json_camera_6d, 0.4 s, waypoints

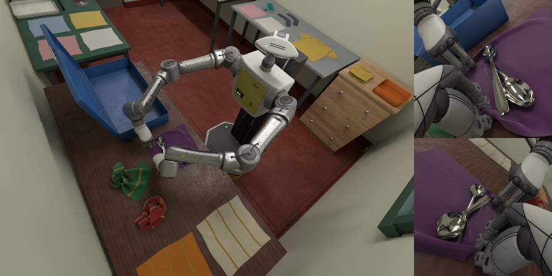R -337 34 1092, -13 53 84, 56 74 -38, 0, tips 18 48 132, 26 62 135, 7 59 133, -11 46 61. L -244 155 1032, -15 52 84, 59 73 -35, 0, tips 18 -46 132, 25 -60 134, 6 -57 133, -11 -47 61. Base. Camera 1776, 14 -53 -84
{"right": {"position": [-0.337, 0.034, 1.092], "rotation": [0.819, -0.415, 0.395, 0.557, 0.739, -0.379], "gripper": 0.000, "thumb": [0.018, 0.048, 0.132], "index": [0.026, 0.062, 0.135], "middle": [0.007, 0.059, 0.133], "ring": [-0.011, 0.046, 0.061]}, "left": {"position": [-0.244, 0.155, 1.032], "rotation": [0.793, -0.448, 0.413, 0.591, 0.729, -0.346], "gripper": 0.000, "thumb": [0.018, -0.046, 0.132], "index": [0.025, -0.060, 0.134], "middle": [0.006, -0.057, 0.133], "ring": [-0.011, -0.047, 0.061]}, "base": [0.000, 0.000, 0.000]}

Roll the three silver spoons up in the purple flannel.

{"right": {"position": [-0.335, 0.027, 1.085], "rotation": [0.819, -0.415, 0.396, 0.558, 0.740, -0.377], "gripper": 0.000, "thumb": [0.018, 0.055, 0.130], "index": [0.024, 0.055, 0.132], "middle": [0.006, 0.055, 0.132], "ring": [-0.011, 0.046, 0.060]}, "left": {"position": [-0.240, 0.150, 1.024], "rotation": [0.793, -0.446, 0.414, 0.591, 0.729, -0.347], "gripper": 0.000, "thumb": [0.018, -0.054, 0.129], "index": [0.024, -0.055, 0.132], "middle": [0.006, -0.055, 0.132], "ring": [-0.011, -0.046, 0.061]}, "base": [0.000, 0.000, 0.000]}
